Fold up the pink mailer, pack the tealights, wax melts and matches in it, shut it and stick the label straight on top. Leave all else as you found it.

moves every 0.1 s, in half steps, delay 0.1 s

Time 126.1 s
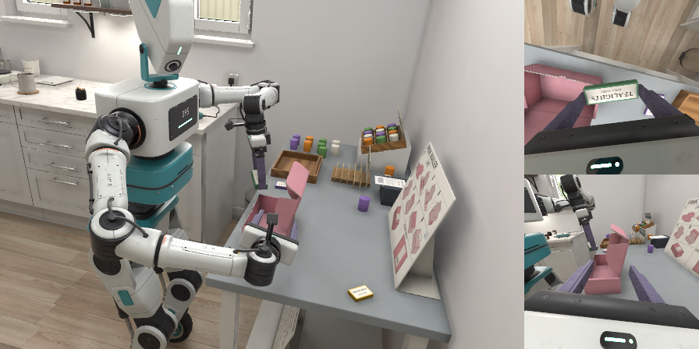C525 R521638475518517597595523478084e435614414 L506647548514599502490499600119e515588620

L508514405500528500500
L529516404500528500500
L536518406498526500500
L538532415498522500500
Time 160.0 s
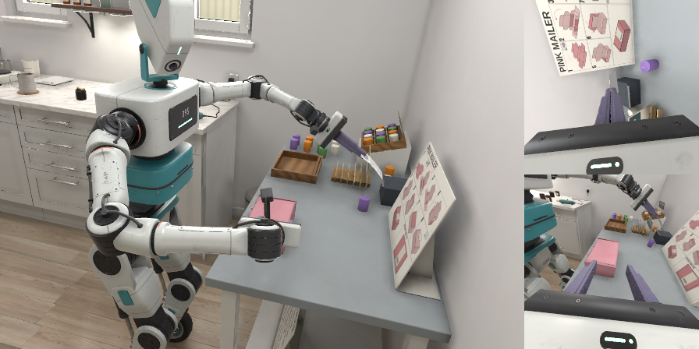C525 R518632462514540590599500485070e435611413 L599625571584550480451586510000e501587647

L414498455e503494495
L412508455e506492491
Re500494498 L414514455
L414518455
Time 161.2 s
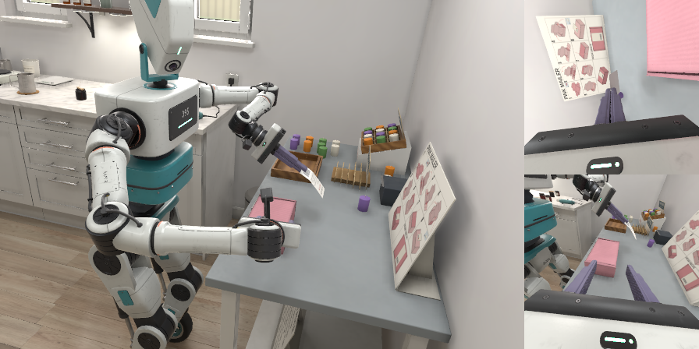C525 R518632462514540590599500485070e435610413 L546631543584550480451586510000e512590628

hold
hold
L500500500
hold
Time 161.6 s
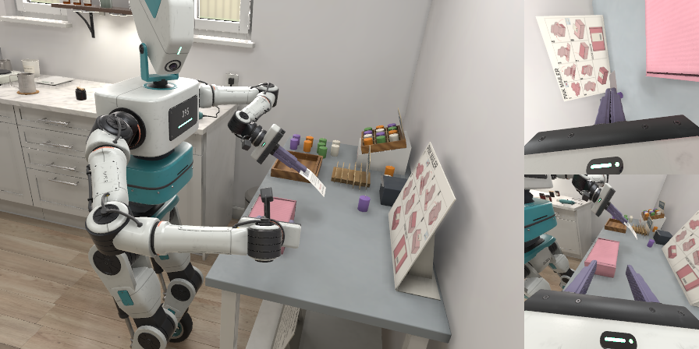C525 R518632462514540590599500485070e435610413 L546631543584550480451586510000e512590628

L500500500
hold
hold
B496500500
B484500500
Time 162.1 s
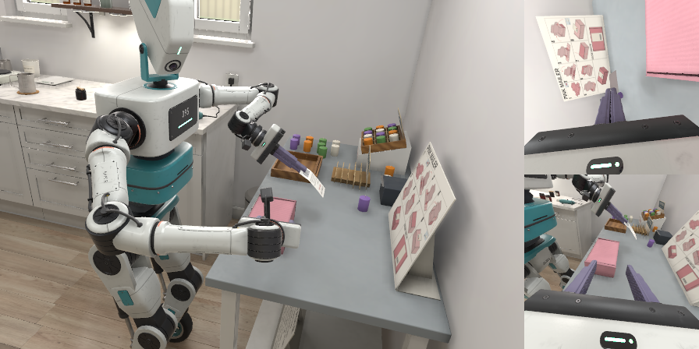C525 R518632462514540590599500485070e435610413 L546631543584550480451586510000e512590628

B469500500
B455500500
B448500500
B449500500
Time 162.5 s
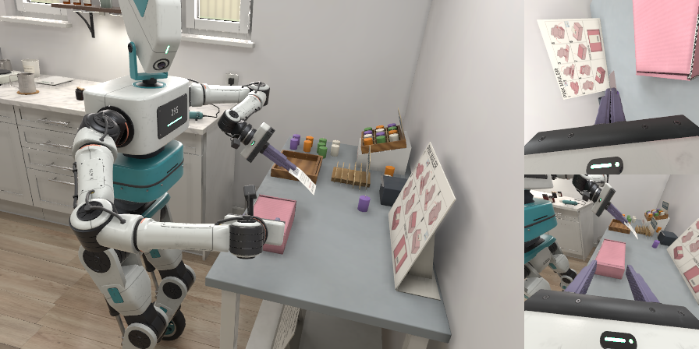C525 R504632465514540590599500485070e418610417 L531632547584550480451586510000e494590633

B456500500
L502502499 B468500500
B485500500
hold
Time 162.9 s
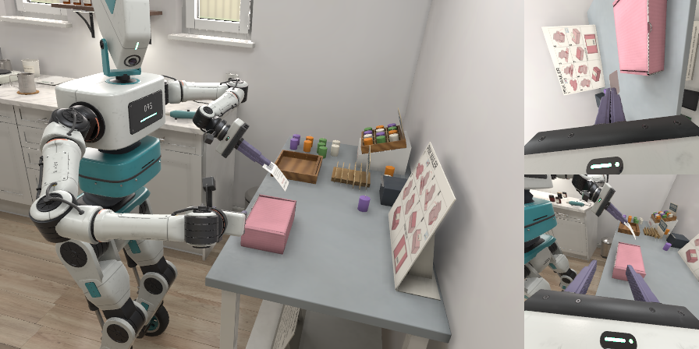C525 R487631470514540590599500485070e404610421 L514631551584550479451587510000e481590636

hold
hold
hold
hold
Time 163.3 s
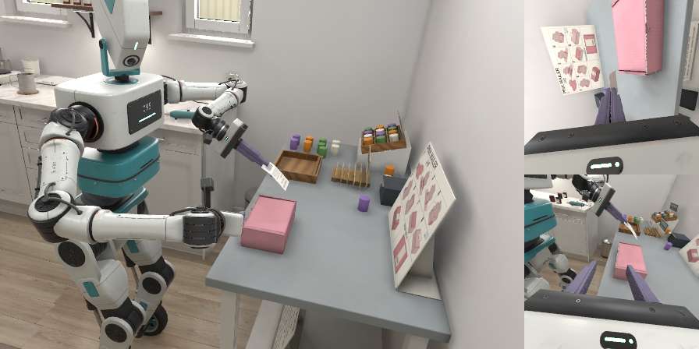C525 R487632469514540590599500485070e404610421 L515632551584550480451586510000e481590636

hold
hold
hold
L499500463
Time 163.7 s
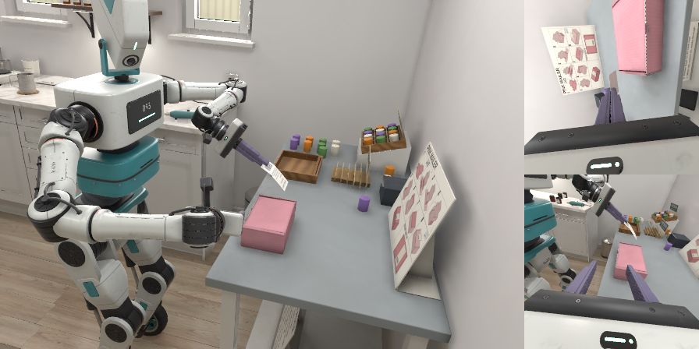C525 R487632470514540590599500485070e404610421 L515632551584550480451586510000e481590636

L498500425
Re500500500 L498500411e522478396
L498500411e513456394
L497498413502500499500e507462401
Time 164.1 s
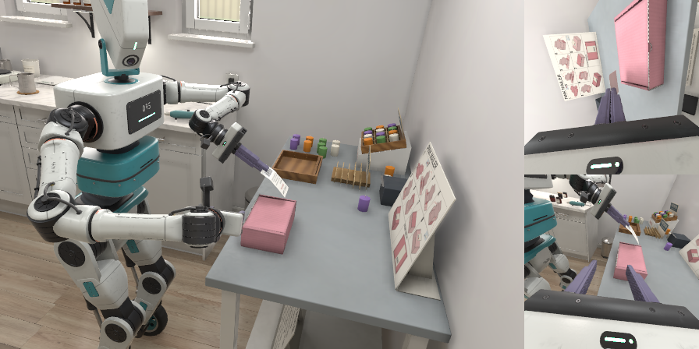C525 R487632469514540590599500485070e404610421 L514632535584550480451586510000e485586615

L499502415e499480407
L499514423e495482422
L497526437e491490432
L499518465
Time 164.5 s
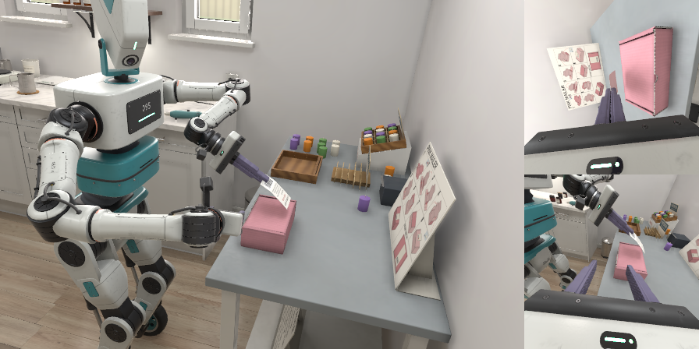C525 R487632470514540590599500485070e404610421 L514633519584550481451587511000e485583600

hold
hold
hold
hold
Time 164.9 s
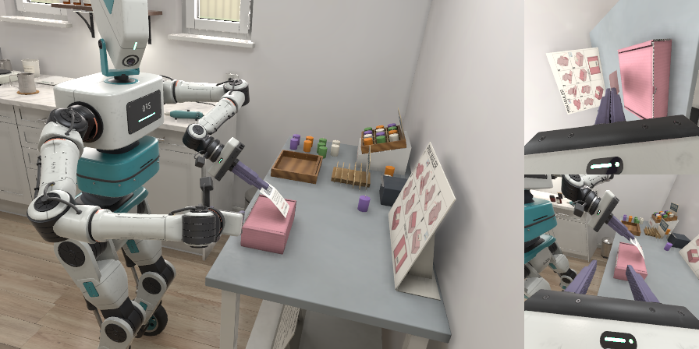C525 R487632470514540590599500485070e404610421 L514635515584550481451587511000e484583595

R532510529489502503460 L504514499
R564518558476504504460 L506530500
R577520571472504505460 L500536502
R576520567472504505500 L489532501
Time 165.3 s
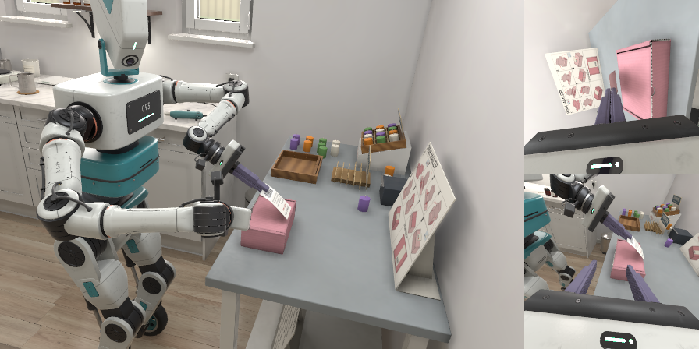C525 R494634476514548587599500484070e410610423 L515638515584550481451587511000e484584595

R574520564472506505460 L483532502500502500500e497502487
R574520566470506505468 L483532504e497490487
R574520566470506503500 L484532504e497500487
R574522566472506503500 L487534503
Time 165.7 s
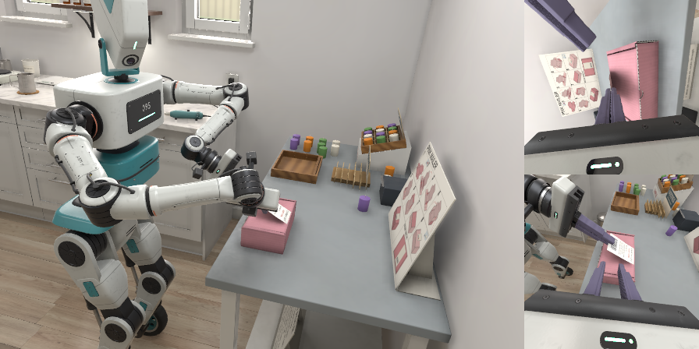C525 R510638491513566574598501481030e427605433 L512646515584550480451587511000e484585593

R570528567474506504500 L491534502
R563536568479504503500 L493532502
R545552567485502500500 L495520503
R528566561494502500500 L498508501
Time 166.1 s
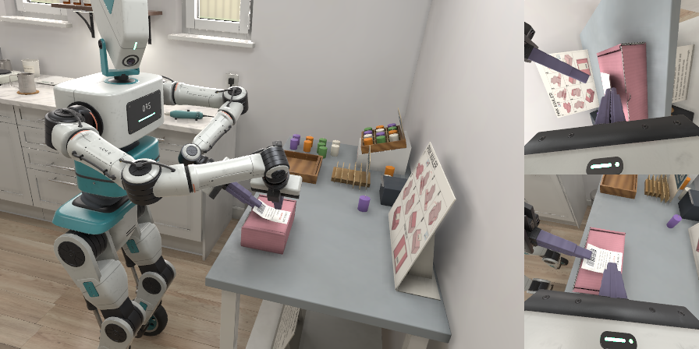C525 R525644505513579560598501478000e443601449 L510653516584550480451587511000e484589591

R513558536498502500500
R503540511 L500500500500500500513
R500518500
hold
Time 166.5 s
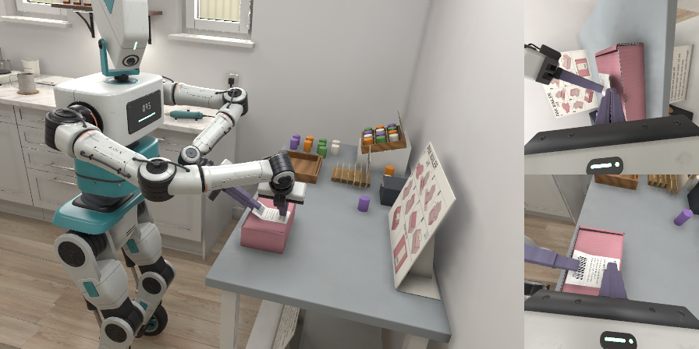C525 R529655514514581558597500477000e447604456 L509654516584550480452587511000e484590591

hold
L498500500
L485494502e497480489
L471488507e494466482
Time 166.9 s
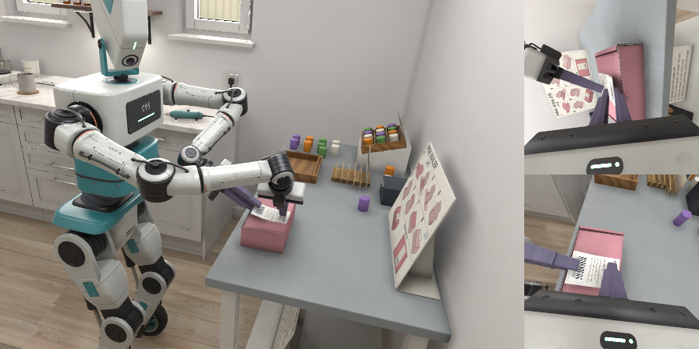C525 R529655514514581558597499477000e447604456 L509654516584550480452587511013e484590591

L465488508e493462480
L469490509e489462477
L482494506e493476486
L495498503
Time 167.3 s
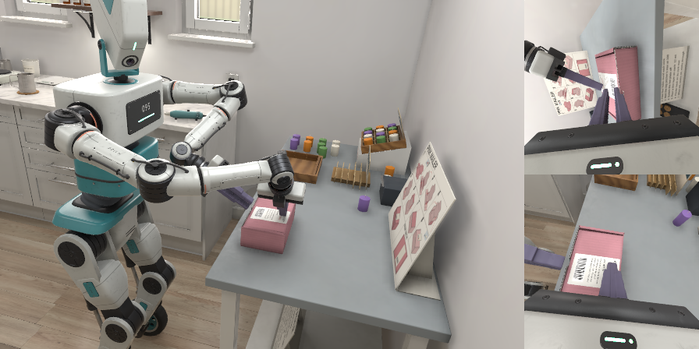C525 R529655514514581558597499477000e447605456 L502651518584550479452587511013e482582586

hold
hold
hold
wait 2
L504502499
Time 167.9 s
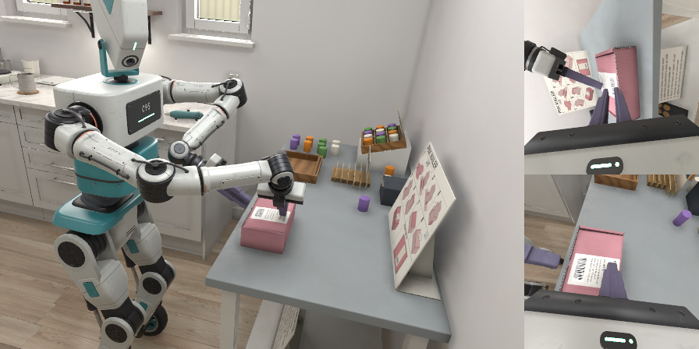C525 R529655514514581558597499477000e447605456 L501651518584550480452587511013e482581586

hold
hold
hold
R498498501 L497468528500500500540
R491484502 L495436559500500500540
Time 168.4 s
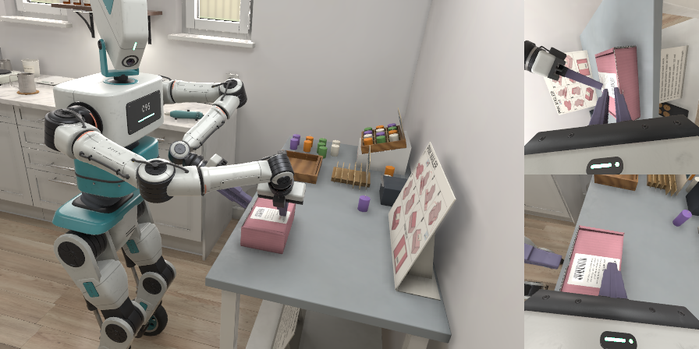C525 R529655514514581558597499477000e447604456 L501650518584550480451587512013e482579588

R473478508 L503432579500500500540
R456484510 L509442587500500500540
R459504508 L514448590502498500525
R473518508 L516452593
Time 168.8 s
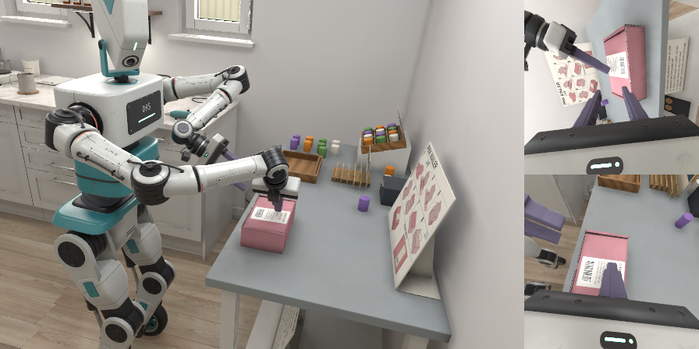C525 R523652515514581557597499477000e444604451 L502637533584550479452587511053e483571603

R486524505 L516452593e478464618
R496524501 L518456585e467468613
L511474552e476482570
hold
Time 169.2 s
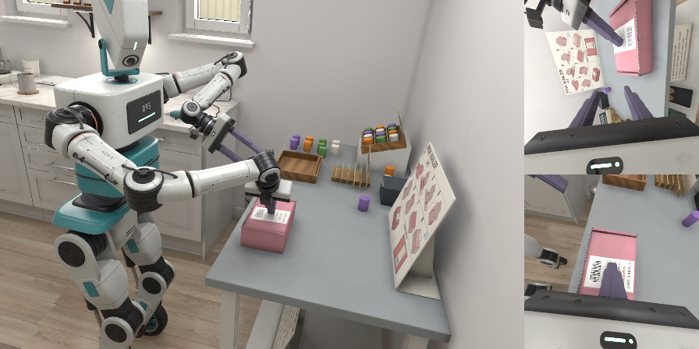C525 R520655516514581557597499477000e441607448 L505627553584550480451587512064e478563629

R498496500
R492482500 L502500499
R469478507
R448486511
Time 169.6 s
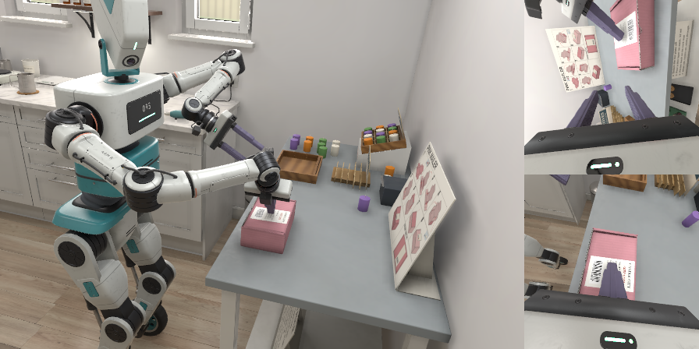C525 R518653517514581557597500477000e440606446 L505626555584550480451586512064e477562631

R454504511
R471518507
R486524505
R496522501
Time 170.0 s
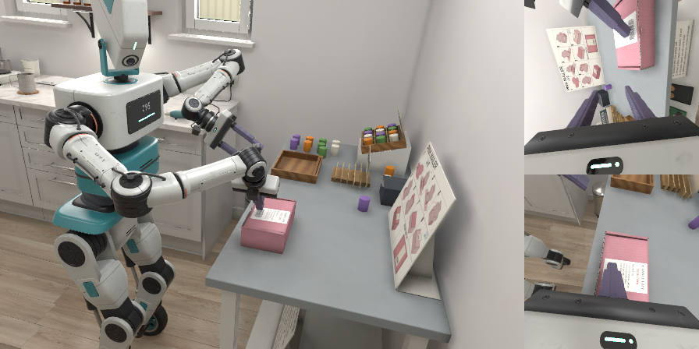C525 R510654519514581557597500477000e436607442 L505626555584550480451587512064e477562631

R500514500
R500512500
hold
hold
hold
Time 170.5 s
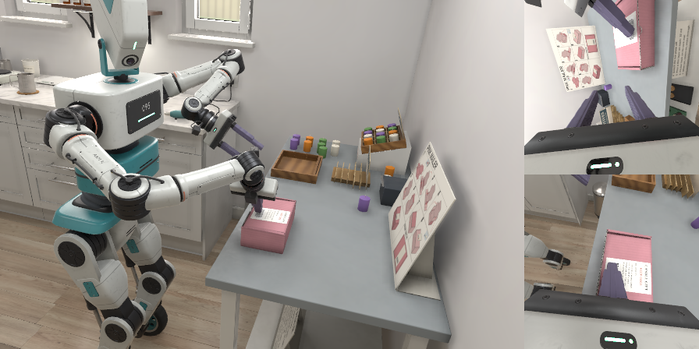C525 R509656519514580558597499477000e436608442 L505626555584550480451587512064e477562631

R497472487500500502540
R495434472498500501540
R491422448500500500540
R486440424500500500540
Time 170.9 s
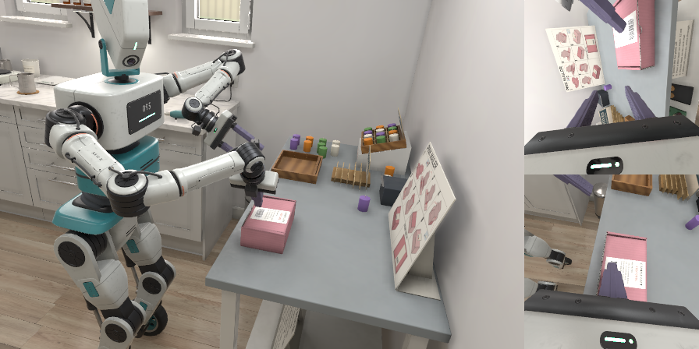C525 R508645512514581557597500477017e434603438 L505626555584550480451587512064e477562631

R485450414500500500540
R485454412500498500526
R485454412e472472472
R485454414e473468475
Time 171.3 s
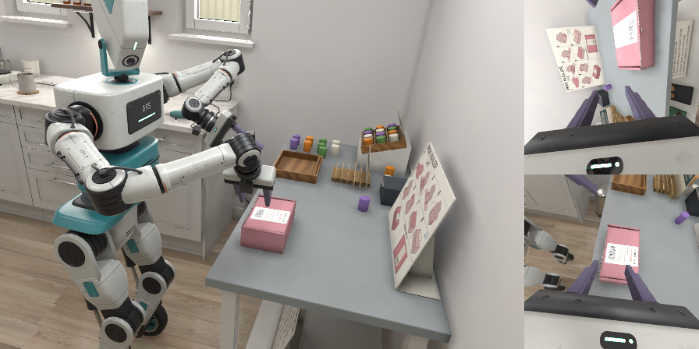C525 R505636495514581557597499477065e428600432 L505626555584550480451587512064e477562631

R485454414500500502500e472474479
R486458418
R490474450
hold
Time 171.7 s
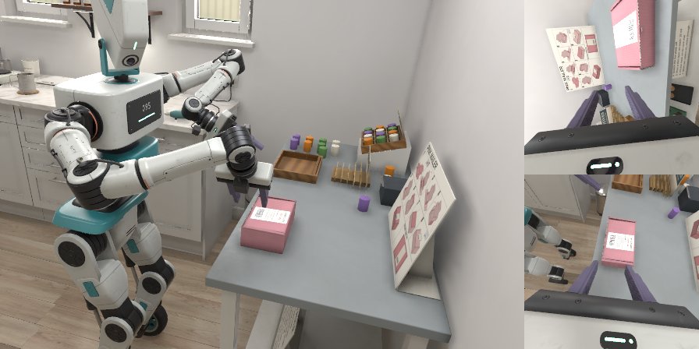C525 R502626477513581558597500477065e422594427 L505626555584550480451587512064e477562631

R500500500
hold
hold
hold
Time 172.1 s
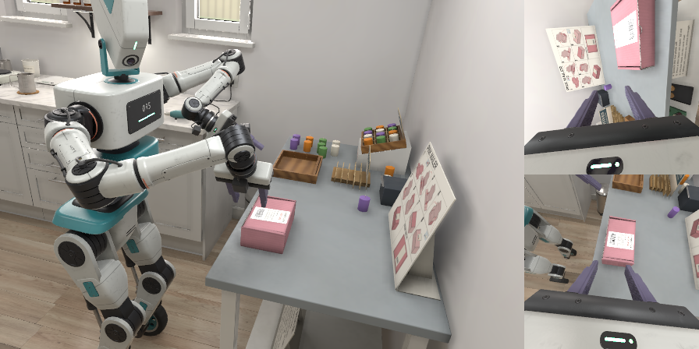C525 R502626477513581557597500477065e422593427 L505626555584550480451587512064e477562631

hold
hold
hold
hold
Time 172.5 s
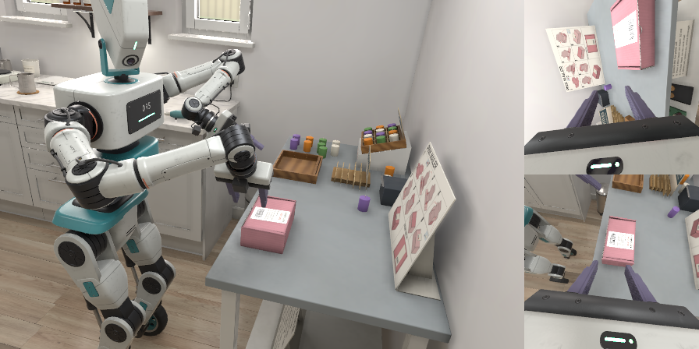C525 R502626477513581557597500477065e422593427 L505626555584550480451587512064e477562631

hold
hold
hold
hold
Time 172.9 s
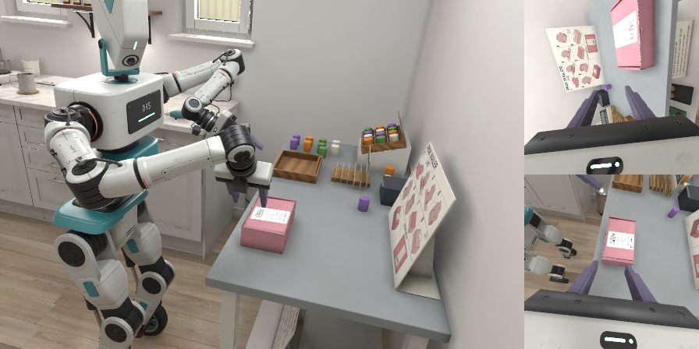C525 R502626477513581557597500477065e422593427 L505626555584550480451587512064e477562631

done
